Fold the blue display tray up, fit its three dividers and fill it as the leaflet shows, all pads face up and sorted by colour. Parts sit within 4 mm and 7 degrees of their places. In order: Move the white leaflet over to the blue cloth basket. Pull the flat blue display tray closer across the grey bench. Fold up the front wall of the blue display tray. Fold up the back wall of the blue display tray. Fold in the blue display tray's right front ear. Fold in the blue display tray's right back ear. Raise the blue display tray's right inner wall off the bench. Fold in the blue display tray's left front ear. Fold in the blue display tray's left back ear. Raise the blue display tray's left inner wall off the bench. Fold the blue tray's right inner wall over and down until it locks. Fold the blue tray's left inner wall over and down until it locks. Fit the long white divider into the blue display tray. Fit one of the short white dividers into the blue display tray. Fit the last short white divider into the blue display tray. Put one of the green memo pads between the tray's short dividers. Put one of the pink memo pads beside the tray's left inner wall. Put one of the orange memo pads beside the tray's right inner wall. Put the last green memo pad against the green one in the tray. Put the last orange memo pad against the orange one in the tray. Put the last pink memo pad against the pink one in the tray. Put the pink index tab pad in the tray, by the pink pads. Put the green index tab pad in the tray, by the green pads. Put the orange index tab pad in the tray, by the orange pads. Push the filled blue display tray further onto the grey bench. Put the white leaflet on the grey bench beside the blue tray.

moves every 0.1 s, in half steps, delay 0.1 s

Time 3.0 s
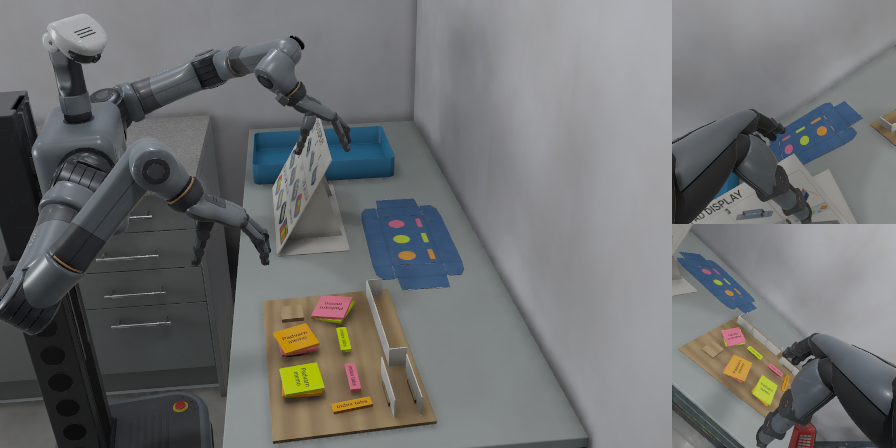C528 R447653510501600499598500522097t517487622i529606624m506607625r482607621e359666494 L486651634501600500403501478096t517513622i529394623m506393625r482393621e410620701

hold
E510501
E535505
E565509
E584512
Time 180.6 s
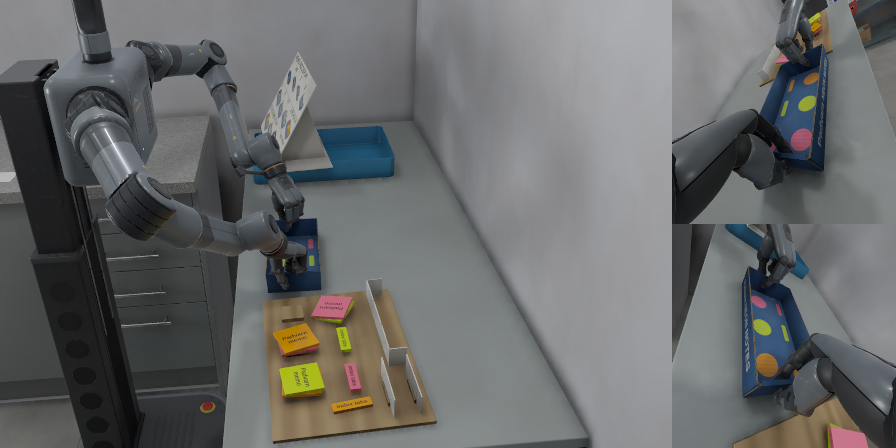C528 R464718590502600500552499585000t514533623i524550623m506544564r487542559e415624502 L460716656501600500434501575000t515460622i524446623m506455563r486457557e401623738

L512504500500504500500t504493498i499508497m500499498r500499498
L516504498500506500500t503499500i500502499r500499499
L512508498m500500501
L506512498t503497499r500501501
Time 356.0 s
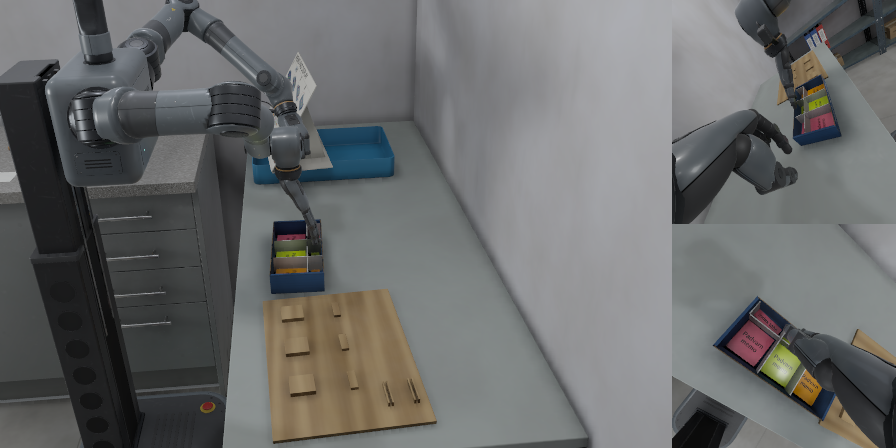C528 R457698623440580496580560505029t557603574i533643597m506653601r478644597e450598546 L464682685505600493453509588009t517472624i525435625m506456575r487460567e385589742

R500536498
R500534498
R500534500
R500530500
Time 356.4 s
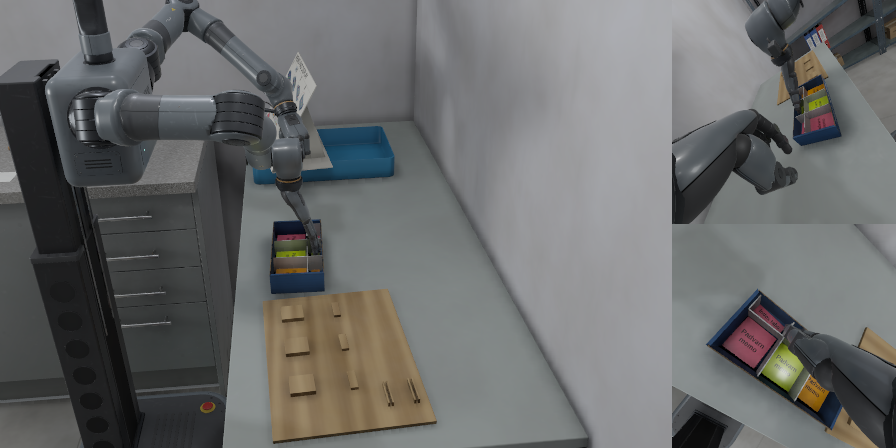C528 R457706623440580496580560505029t557603574i533643597m506653601r478644597e451603547 L465682685505600493453509588009t517472624i525435625m506456575r487460567e385589742

R500520500
R498512500
R500508500
R500506500
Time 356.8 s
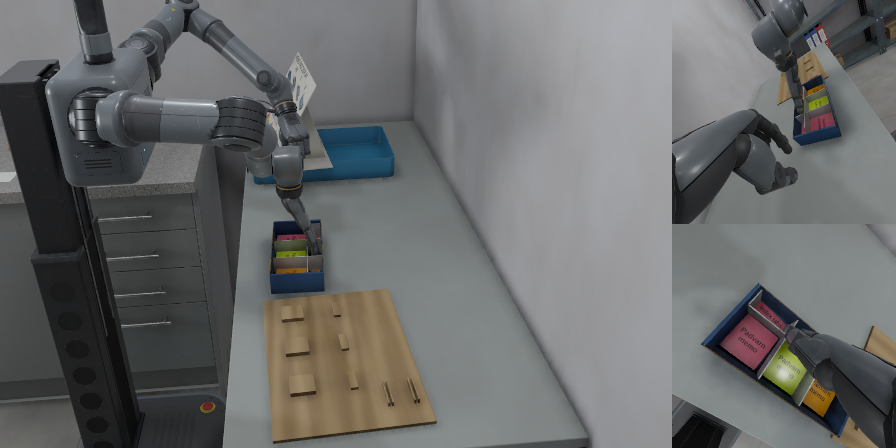C528 R457709623440580496580560505029t557603574i533643597m506653601r478644597e452605548 L464682685505600493453509588009t517472624i525435625m506456575r487460567e385589742

R500504500
hold
hold
R500500502m500499501
hold
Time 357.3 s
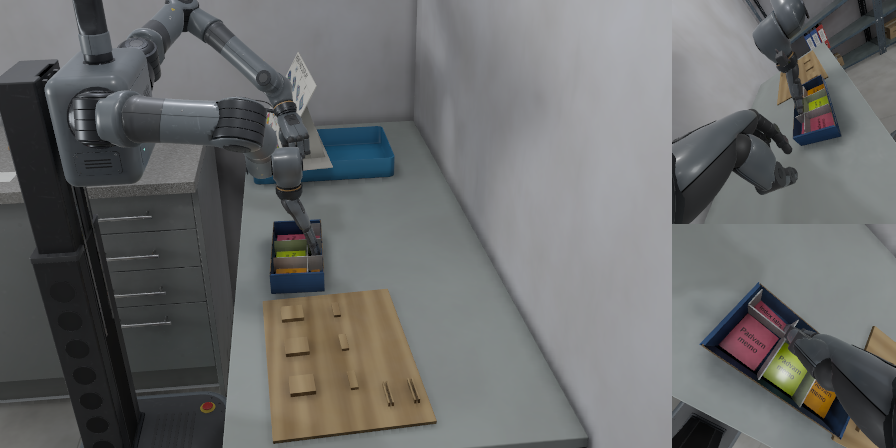C528 R457709623440580496580560505029t557603574i533643597m506653601r478644597e452605548 L464682685505600493453509588009t517472624i525435625m506456575r487460567e385589742

R498500504
R498500504
hold
R500502502
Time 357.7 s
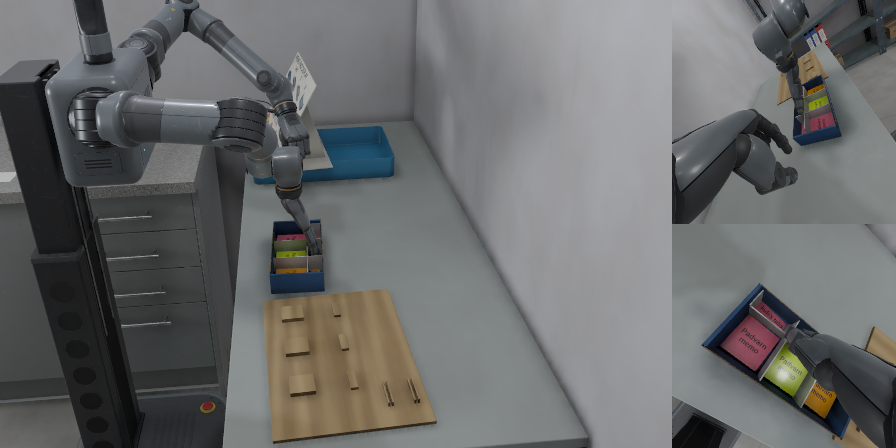C528 R457709624440580496580560504029t557603574i533643597m506653601r478644597e452605549 L464682685505600493453509588009t517472624i525435625m506456575r487460567e385589742

hold
hold
hold
R500498500e500494500
R500496500e500494500
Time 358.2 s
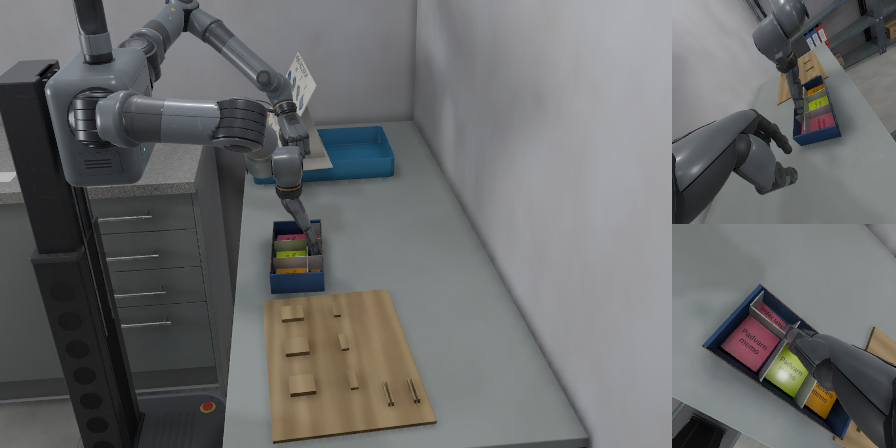C528 R457709624440580496580560504029t557603574i533643597m506653601r478644597e452605549 L464682685505600493453509588009t517472624i525435625m506456575r487460567e385589742

R500494500e500494500 L500500500
R500494500
R500490500
R500484500
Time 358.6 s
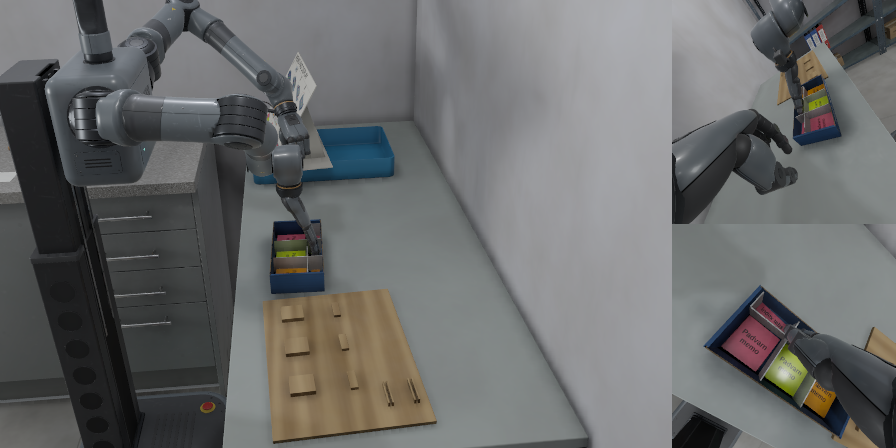C528 R457708624440580496580560505029t557603574i533643597m506652602r478644597e452604549 L464682685505600493453509588009t517472624i525435625m506456575r487460567e385589742

R500470500
R498456500
R498448498
R500450500
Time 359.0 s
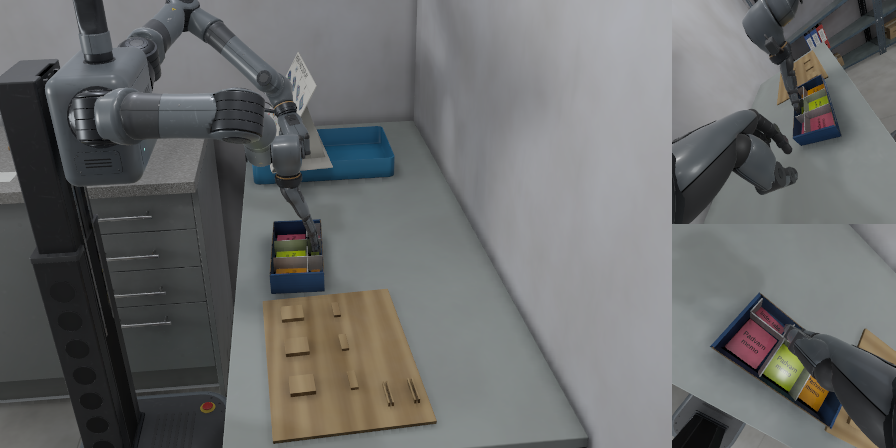C528 R457699624440580496580560505029t557603574i533643597m506652602r478644597e451599546 L464682685505600493453509588009t517472624i525435625m506456575r487460567e385589742

R500470500500498500500
hold
R500500500
hold
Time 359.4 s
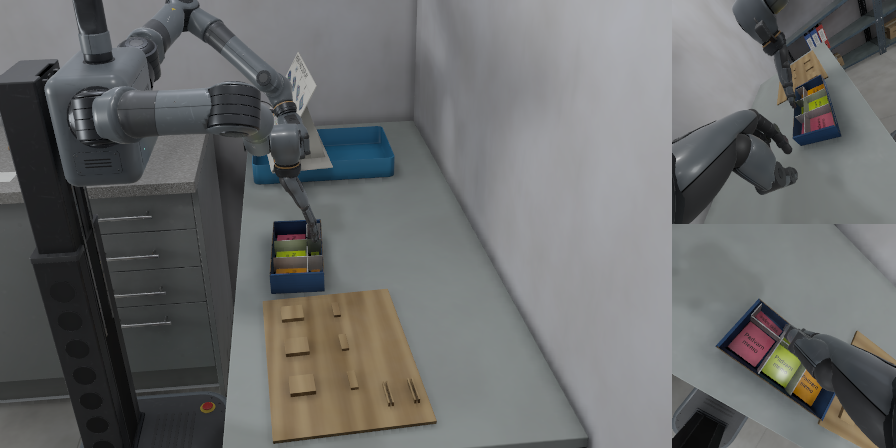C528 R457695624440580496580560505029t557603574i533643597m506652602r478644597e450597545 L464682685505600493453509588009t517472624i525435625m506456575r487460567e385589742

Rt501500500
Rt511493504i499495505m500493507r500499501
Rt523468520i498484515m500457523r502481515
Rt513438538i497476520m500411509r507430519
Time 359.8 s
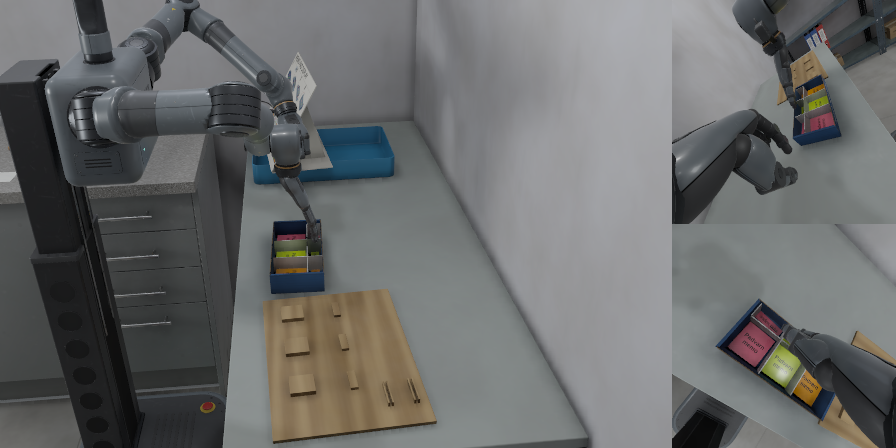C528 R457695624440580496580560505028t569595579i533637603m506640613r479639602e450597545 L464682685505600493453509588009t517472624i525435625m506456575r487460567e385589742

Rt480415545i497470520m500405471r508403486
Rt445417531i497478513m500438451r506423457
Rt449443513i498486507r502466452
Rt465470499
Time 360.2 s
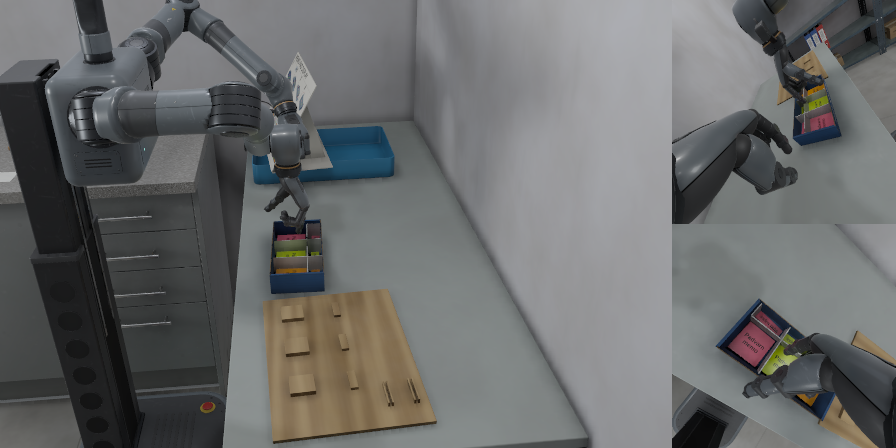C528 R457695624440580496580560505060t533501625i529608623m506545579r487541576e450597545 L464682685505600493453509588009t517472624i525435625m506456575r487460567e385589742

Rt485486497m500499496r500499491
R500500500500498498500t492494498 L498496498500498502500
R494502500498480490500t496497499e502490514 L494472490504480508500
R488502500493462482500 L487444482508462516500
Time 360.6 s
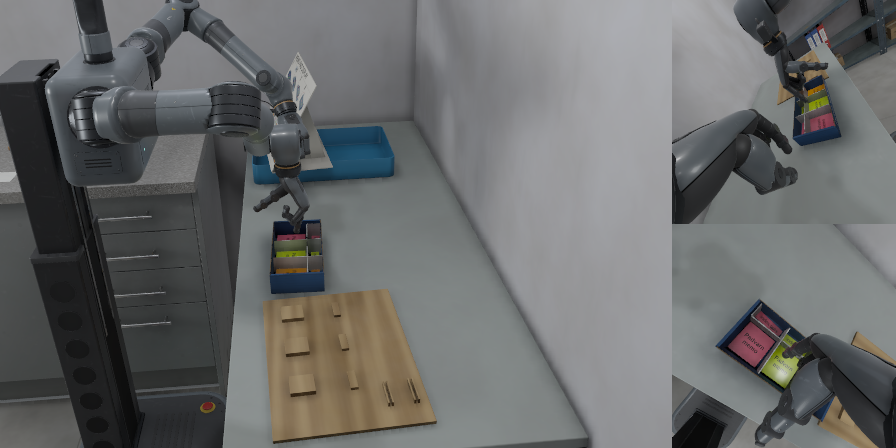C528 R457696624443582492581557510071t517488622i529605624m506544575r487540567e450596546 L464680685502600494448506585009t517472624i525435625m506456575r487460567e384587742

R482502501493454478500 L483430477509454518500
R480504501495452476500 L481428477509450520500
R482504499497450474500 L490428486509448520500
R484504498499450474500 L500428498509448520500
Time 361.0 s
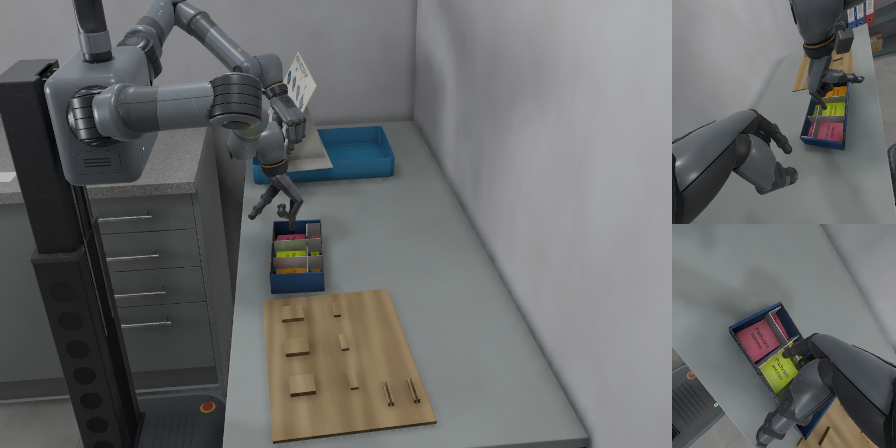C528 R454696623466590471582543538071t517487622i529605624m506544575r487540567e451594549 L460664681489599499421492560009t517472624i525435625m506456575r487460567e376584742

R484506498501452476500e498492502 L512426516509450520500
R484506496501452476500 L523424535509450520500
R486504496503450476500 L534426555509454520500
R486504498507450478500 L540428567509458520500
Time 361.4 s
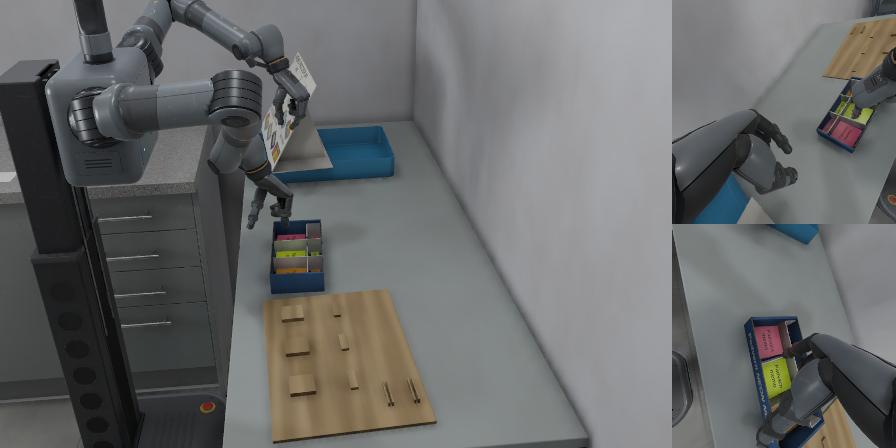C528 R452698623497594465568528568071t517487622i529605624m506544575r487540567e451593549 L464648688475597499406477526009t517472624i525435625m506456575r487460567e376582741

R488506498509452478500 L546432573509460518500
R490506498511452478500 L548434575509460518500
R488506496513450480500e489516458 L546432575509460518500
R486506492513450480500e485518452 L544434571508462516500
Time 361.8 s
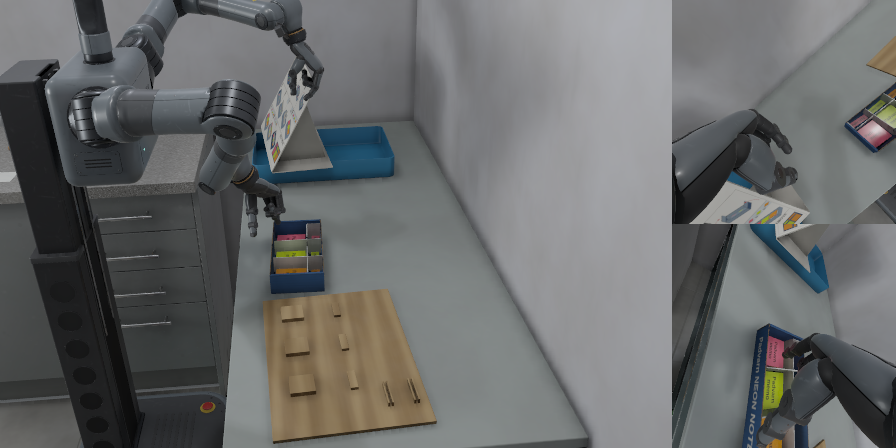C528 R450699623524594477542512590071t517487622i529605624m506544575r487540567e449597541 L473633704464593494407463495009t517472624i525435625m506456575r487460567e383578739

R482508489515452480500e478530439 L527458545504476510500
R482514487517452481500e472536433 L508486516502492504500
R486530486516460488500e474540445
R492548488512472492500
